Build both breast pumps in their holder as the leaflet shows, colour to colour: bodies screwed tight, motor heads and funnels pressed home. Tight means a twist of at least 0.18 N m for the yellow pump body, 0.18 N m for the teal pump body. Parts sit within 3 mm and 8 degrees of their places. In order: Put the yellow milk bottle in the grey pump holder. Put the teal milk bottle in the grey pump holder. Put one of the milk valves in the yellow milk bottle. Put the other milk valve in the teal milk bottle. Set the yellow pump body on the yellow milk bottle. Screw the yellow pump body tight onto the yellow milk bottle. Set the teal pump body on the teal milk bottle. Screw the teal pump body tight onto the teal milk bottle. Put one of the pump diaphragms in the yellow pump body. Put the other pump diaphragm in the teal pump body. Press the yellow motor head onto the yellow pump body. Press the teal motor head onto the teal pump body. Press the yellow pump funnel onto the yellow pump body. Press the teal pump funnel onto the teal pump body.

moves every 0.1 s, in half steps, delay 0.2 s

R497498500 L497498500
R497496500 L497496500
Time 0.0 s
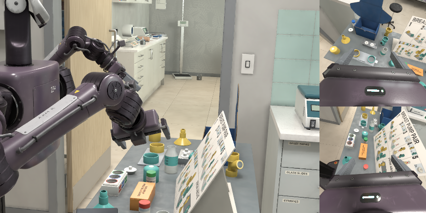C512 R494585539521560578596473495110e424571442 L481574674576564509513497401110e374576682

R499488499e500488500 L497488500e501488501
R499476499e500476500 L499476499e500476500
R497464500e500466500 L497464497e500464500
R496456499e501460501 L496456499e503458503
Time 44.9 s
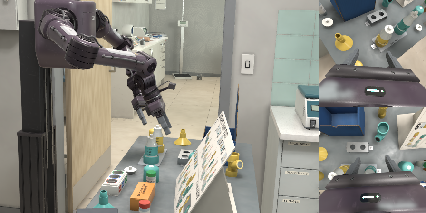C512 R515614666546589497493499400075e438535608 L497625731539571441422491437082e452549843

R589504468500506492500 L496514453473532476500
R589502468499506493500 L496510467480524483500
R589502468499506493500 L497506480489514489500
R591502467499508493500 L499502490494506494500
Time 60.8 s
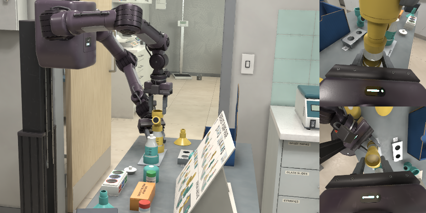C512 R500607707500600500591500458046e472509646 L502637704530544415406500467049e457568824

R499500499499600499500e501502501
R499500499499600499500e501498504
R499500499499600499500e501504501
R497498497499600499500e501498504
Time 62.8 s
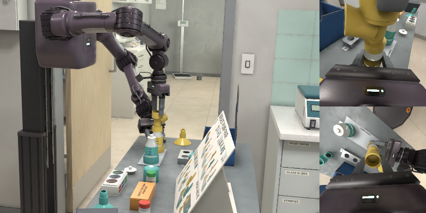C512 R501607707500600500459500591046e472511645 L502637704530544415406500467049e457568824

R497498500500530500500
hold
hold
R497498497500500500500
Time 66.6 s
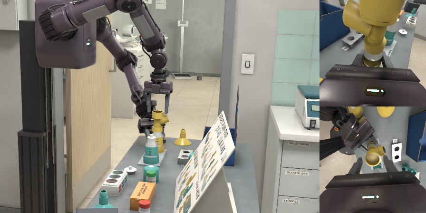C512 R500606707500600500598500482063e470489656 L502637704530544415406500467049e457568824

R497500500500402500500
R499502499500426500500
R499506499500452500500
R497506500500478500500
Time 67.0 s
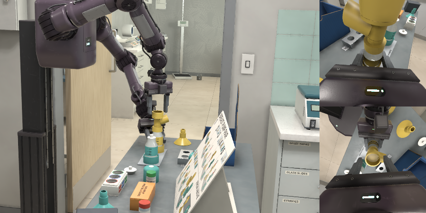C512 R500606707500600500584500554063e470489657 L502637704530544415406500467049e457568824

hold
R497498497500500500500
R497498497500500500480
hold
hold
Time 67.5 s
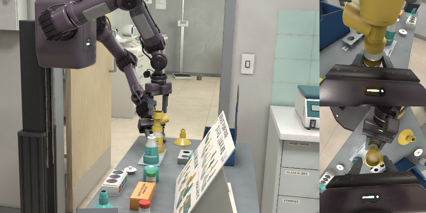C512 R501607707500600500575500566063e470488659 L502637704530544415406500467049e457568824

hold
hold
hold
R496500499500508500500
R496500499500542500500
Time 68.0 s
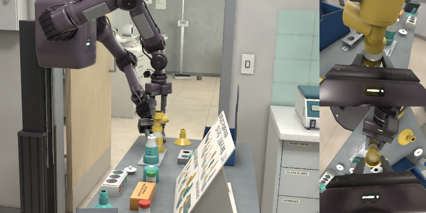C512 R501607707500600500575500566047e470488659 L502637704530544415406500467049e457568824

R497500497500580500500
R499500499501598499500
R499500499501600499500
R499500499501600499500
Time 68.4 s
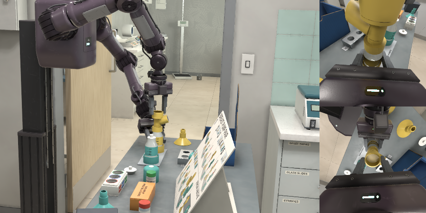C512 R500607707500600500592500539047e470490657 L502637704530544415406500467049e457568824

R499500499501600499500
R499500499501598499500
R499500499500598500500
R499500499500600500500
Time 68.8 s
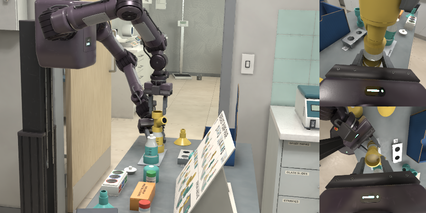C512 R500607707500600500593500463047e472497651 L502637704530544415406500467049e457568824

R499500499500600497500
R499500499499600499500e502524490
R499500499500600500500
R497500497500600500500
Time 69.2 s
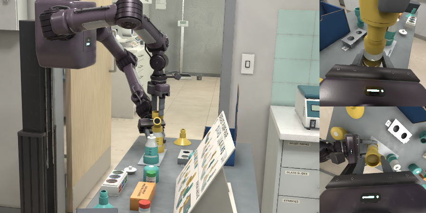C512 R500607707500600500542500409047e472504648 L502637704530544415406500467049e457568824

R497500497500600500500
R497500497500600500500e500508497
R499500499500600500500e501496504
R497500500499600499500e503498509
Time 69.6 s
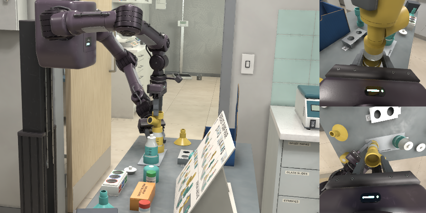C512 R500608707500600500466500406047e472511645 L502637704529544415406500467049e457568824

R497500500499600499500e501500501
R497498497500600500500e500504500
R497498497500600500500e501500504
R497498497500598500500e501504504
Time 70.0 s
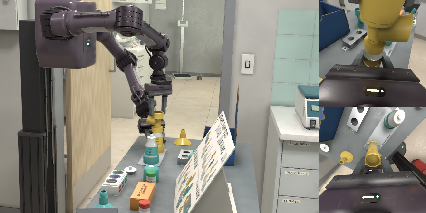C512 R500608708501600500410500456047e472510646 L502637704530544415406500467049e457568824

R497498497500596500500e501500504
R497500497500586500500e501500504
R497500500501572499500
R499500501501554499500
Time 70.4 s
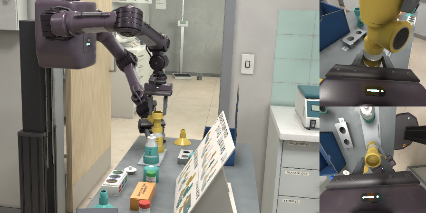C512 R500608707500600500404500528048e472510646 L502637704529544415405500468049e458568824

R499500499500538500500e501496504
R499498499500526500500
R497498500500518500500e501490507
R499498499500512500500
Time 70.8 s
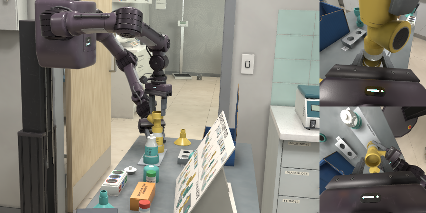C512 R501608707500600500424500565048e472511646 L502637704529544415405500468049e458568824

hold
hold
hold
hold
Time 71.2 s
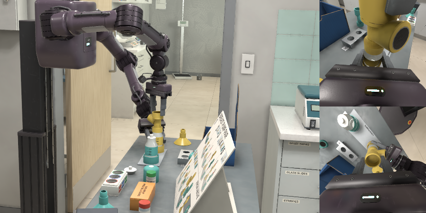C512 R501608707500600500430500572047e472509646 L502637704529544415405500468049e457568824

hold
hold
R497498497
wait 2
R497498497499516499500
R497498497499528499500
R499498499501532499500
R500498500501532499500
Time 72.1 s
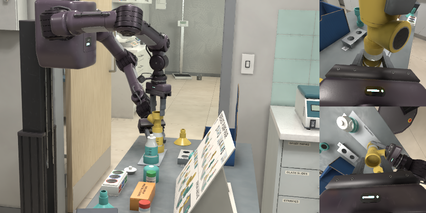C512 R500608707500600499436500576047e472510646 L502637704529544415405500468049e457568824

R499498499500522500500
hold
hold
L497500500500498500533
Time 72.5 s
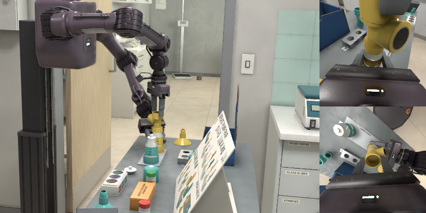C512 R500608707500600500449500586047e472512645 L502637704529544415405500468049e458568824

hold
hold
hold
hold
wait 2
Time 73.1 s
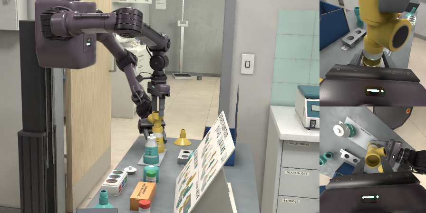C512 R501608707500600500450500587047e472512645 L502638704529544415405500468066e457568824

hold
R497498500500496500500
R497498500500468500500e501484507
R497498497501436499500 L499498499
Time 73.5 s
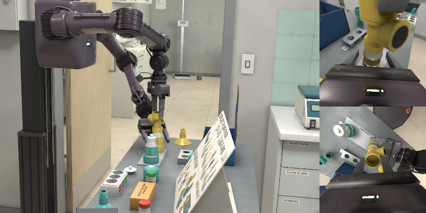C512 R500608707500600500450500586047e472512645 L502637704529544415406500467082e457568824

R497498497500424500500
R496500499500426500500
R497498500500434500500
R496498499500446500500
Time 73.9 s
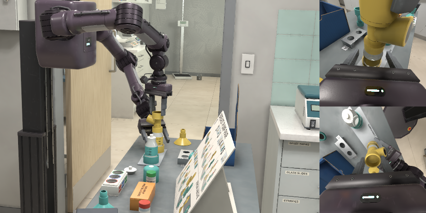C512 R501608707500600500416500554047e472508646 L502637704529544415406500467082e457568824

R499498499500462500500e501488510
R497498500500476500528
hold
R496500499500498500500
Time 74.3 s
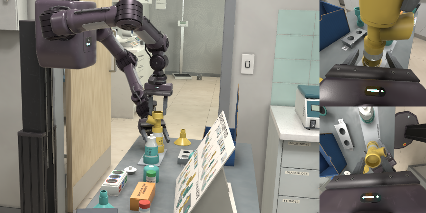C512 R501608707500600500402500521047e472505647 L502637704529544415406500467082e457568824

hold
hold
R499498499
R499494499 L499498501
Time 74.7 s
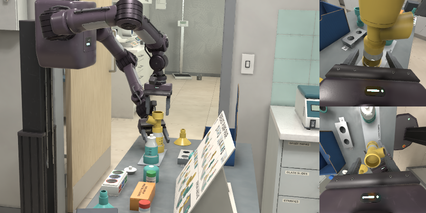C512 R500608707500600500402500518075e472504648 L502637704529544415406500467082e457568824

R499478499 L494490514
R500460494500494500500 L487482530
R510460479500468500500 L477472551501498501500
R523472463500440500500 L474462565507494504500
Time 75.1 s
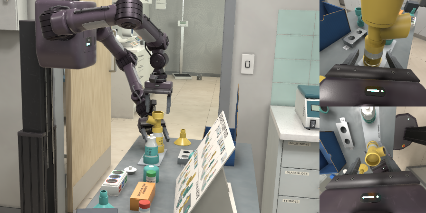C512 R501605707500600500402500518075e472504647 L502636707529544415406500467082e457567825

R533490451500422500500e489470491 L475460558520482514500
R539508442500412500500e492476497 L477464545534472526500
R542518440500410500500e494486497 L480468534541468530500
R540518441500410500500 L483472528541466530500
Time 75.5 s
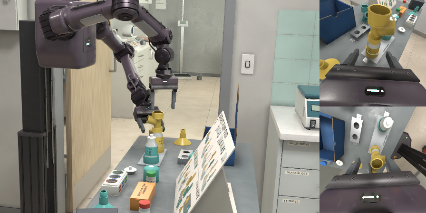C512 R507600699500600500405500470075e469497645 L496628720533555424409496458082e453558837

R536514448501416499500e500506494 L483474525538468527500e540494478
R532514455501424499500e502524484 L483476522534472523500e561494460
R530514454499426499500e503532486 L484476521532474522500e578494443
R534514449499420499500e503532489 L486476520531474520500e580502424
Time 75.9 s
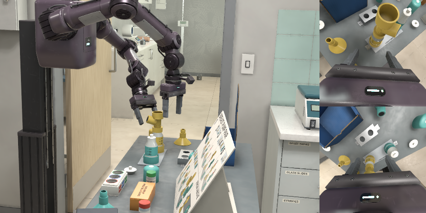C512 R516604687500600500443500418075e468495643 L493622726534581452424493435082e457553837

R537516447500414500500e504532490 L488478520528478517500e570506420
R537518444500410500500e506534494 L491484514521484513500e553500434
R537516444500408500500e506534497 L494490508514490509500e537494455
R537514447500408500500e508534506 L496496504507494504500
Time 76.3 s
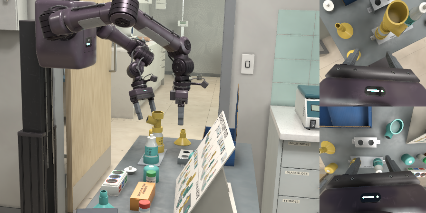C512 R524608675500600500503500400075e468502640 L490617731528593475437498422082e472553824

R537516447500408500500e510534510 L496498501503498503500
R539516445501406499500e511536514
R537516447500410497500e511534520
R533514454499420499500e514536528
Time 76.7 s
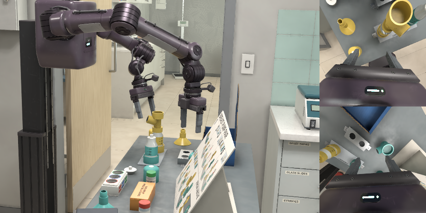C512 R534612663499600501567501426075e469509640 L490616731526595480440500420082e477552818

R529510461499434499500e515534530
R519506473500452500500e511524531
R507504485500472500500e510512524
R500500494499488499500e507510513
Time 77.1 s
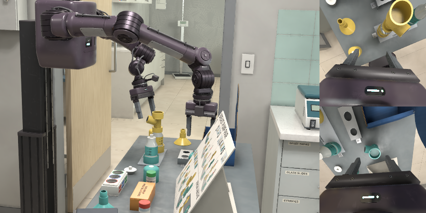C512 R541615653500600500596500473075e472515644 L490617731526595481440500420082e477552818

hold
R494498500500500500500
hold
hold
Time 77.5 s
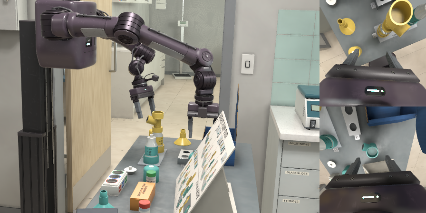C512 R542616652500600500598500482075e472516645 L490617731526595481440500420082e477552818

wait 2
R494498503
hold
R494498500
hold
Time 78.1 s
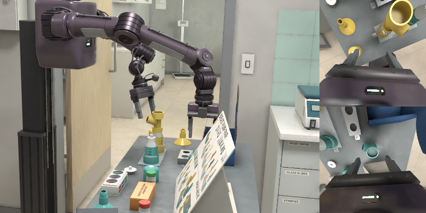C512 R542616652500600500598500482075e472516645 L490617731526595481440500420082e477552818

hold
R496518501
R494538503
R494552503
R496554501
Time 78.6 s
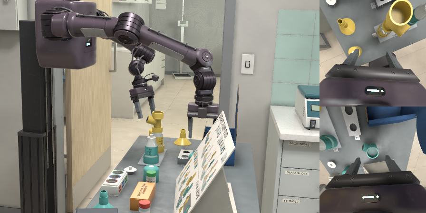C512 R542617652500600500598500482075e472517646 L490617731526595481440500420082e477552818

R496546501
R496530501
R494514500
hold
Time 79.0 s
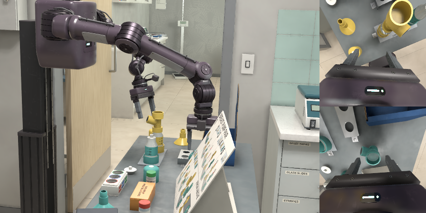C512 R542629652499600500598501482075e473526650 L490617731526595481440500420082e477552818

hold
hold
hold
R494498500501500499467
hold
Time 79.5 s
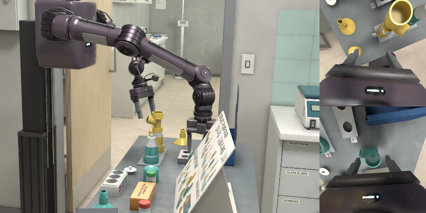C512 R542631652500600500598500482075e473527651 L490617731526595481440500420082e477552818

hold
hold
hold
hold
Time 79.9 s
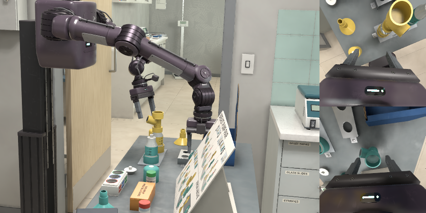C512 R542631652500600501598500482075e473527650 L490617731526595481440500420082e477552818

hold
hold
R494488500 L500488497497500494500e503490506
R494472500 L503470489492500489500e508476511
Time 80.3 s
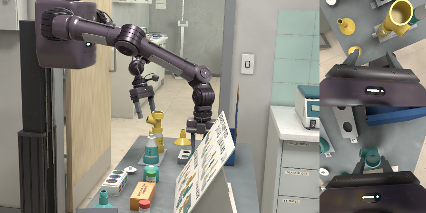C512 R542631652500600501598500482047e473527650 L490617731526595481440500420082e477552818

R491450506499496499500 L509446477482502479500e501472521
R484432515500488500500 L515422463473504467500e491478531
R477432520500484500500 L517422458472504466500
R477450522500482500500 L517438458476502470500
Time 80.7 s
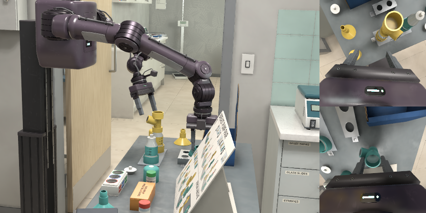C512 R542625653501600500599499483047e472522646 L491610729534590473439500421082e478548821

R479468524499480501500 L516454459479502473500e473504529
R481472521499482501500 L515460461479502476500
R483474520501484501500 L515466463482502479500
R483474520501484501500 L516474462483502480500
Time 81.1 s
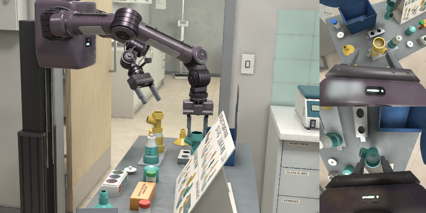C512 R537614658501600500600499497047e470512641 L495596719553573457437500422082e473547827

R483478517500486500500 L515480461483502480500
R484478515500486500500 L516480462483502480500
R481474518500484500500 L517482458483502480500
R476464527500478500500 L520486449482502476500
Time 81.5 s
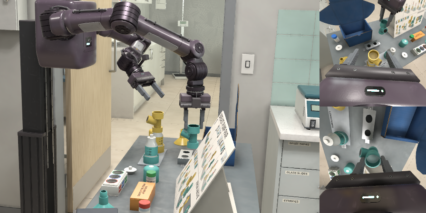C512 R534609662500600500600500509047e469507640 L499590711562558448437499423082e475543828

R471456534500474500500 L523488444479502473500
R469452536500470500500 L519488454483500477500
R467450538500468500500 L510490468487500484500
R469452536500472500500 L502494484492500491500
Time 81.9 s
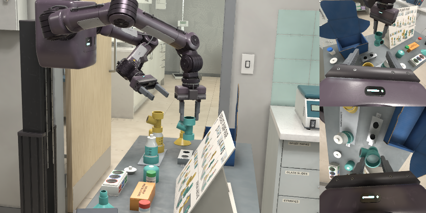C512 R530601668500600500597500525047e467501638 L504588700570540440435500424082e484543814

R473460532501476501500
R481472524501482501500 L499498501
R489482514500488500500
R493490507
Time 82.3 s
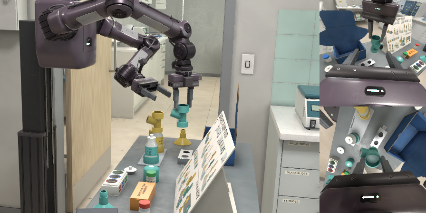C512 R524592675500600500589499546047e465494637 L506587696572531438435500424082e486546807

hold
hold
hold
hold
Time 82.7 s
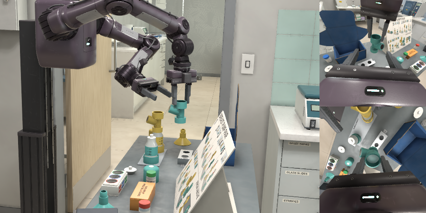C512 R522589677500600500586500551047e464492638 L506587696572531438435500424082e486546807

hold
R500498500 L493500501
hold
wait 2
B498497500
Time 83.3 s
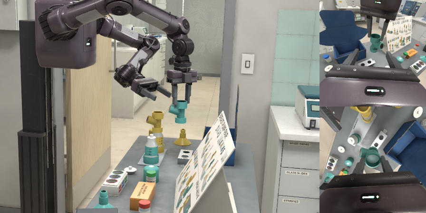C512 R523589677500600500586500550047e464492638 L506587696572531438435500424082e485546807

B490488500
B480477500
B473468500
B471465500
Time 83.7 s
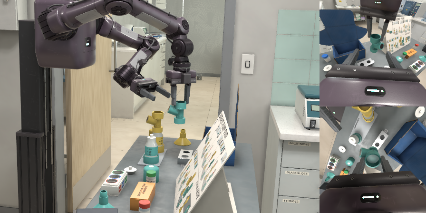C512 R521590676500600500586500551047e462492636 L504587694572531438435499424082e483546806

B473468500
B481478500
B493491501
R514504517
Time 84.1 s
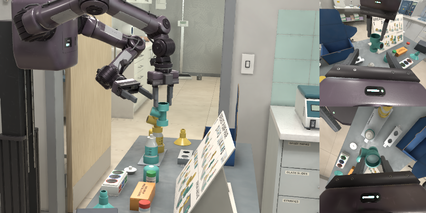C512 R503588661501600501586499550047e447492623 L486586679572531438435501424082e469546793

hold
hold
hold
hold
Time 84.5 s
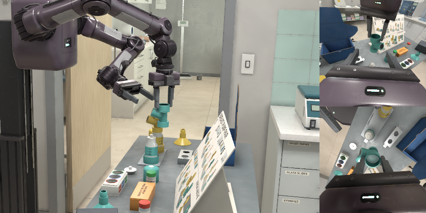C512 R506590663500600500586500551047e447492624 L489587682572531438435500424082e466546793

L487496493
hold
hold
hold
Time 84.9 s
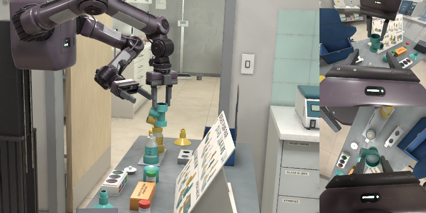C512 R503589661501600501586499551047e446492622 L486586680572531438435500424082e467546792

R499510504 L480500508
R494520503 L457504511
R491522503 L446528511
R494516503 L450554512e469558494
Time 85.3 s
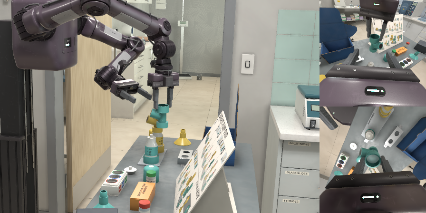C512 R505591662500600500586500551047e446493623 L485587681572531438435500424082e467547792

R497508503 L476578507e466554502
R499502501499500501500 L504592501e479534496
L520596497e490522487
L526594495
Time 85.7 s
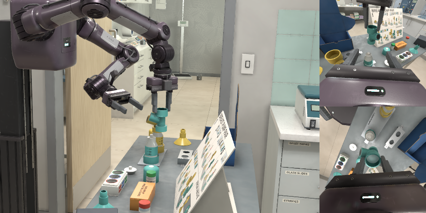C512 R504594663500600500586500551047e447495623 L478601683572531438435500424082e461557790

L526592492
L526586492
R496498501 L527572488
L530554482
